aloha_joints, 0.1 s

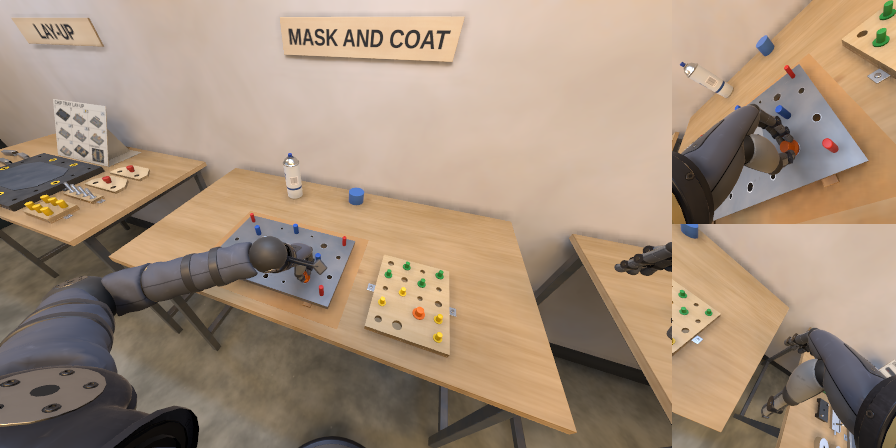R joints 94 86 -74 123 -101 77 -142, 460 -370 278, 0 0 -100, 100 0 0, 96, tips 15 -12 123, 21 106 124, 4 106 125, -13 107 122, -28 104 102. L joints 38 58 -55 123 30 -74 61, 488 235 48, 0 0 -100, -100 -2 0, 11, tips 15 -33 124, 23 -58 125, 7 -61 125, -10 -42 56, -22 -41 51. Torso joints 735. Base. Head 18 41. Camera 130 26 594, 72 23 -66, 31 -95 0
[0.656, 1.009, -0.959, 2.151, 0.532, -1.291, 1.061, 0.12, 0.015, -0.033, 0.124, 0.023, -0.058, 0.125, 0.007, -0.061, 0.125, -0.010, -0.042, 0.056, -0.022, -0.041, 0.051, 1.635, 1.506, -1.296, 2.143, -1.770, 1.335, -2.485, 1.00, 0.015, -0.012, 0.123, 0.021, 0.106, 0.124, 0.004, 0.106, 0.125, -0.013, 0.107, 0.122, -0.028, 0.104, 0.102, 0.735, 0.000, 0.000, 0.000, 0.311, 0.721]

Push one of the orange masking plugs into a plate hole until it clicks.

[0.649, 1.008, -0.961, 2.146, 0.523, -1.282, 1.063, 0.00, 0.015, -0.042, 0.121, 0.023, -0.054, 0.123, 0.006, -0.054, 0.123, -0.011, -0.042, 0.056, -0.021, -0.041, 0.051, 1.635, 1.506, -1.296, 2.144, -1.770, 1.335, -2.485, 1.00, 0.015, -0.012, 0.123, 0.021, 0.106, 0.124, 0.004, 0.106, 0.125, -0.013, 0.107, 0.122, -0.028, 0.104, 0.102, 0.735, 0.000, 0.000, 0.000, 0.311, 0.721]
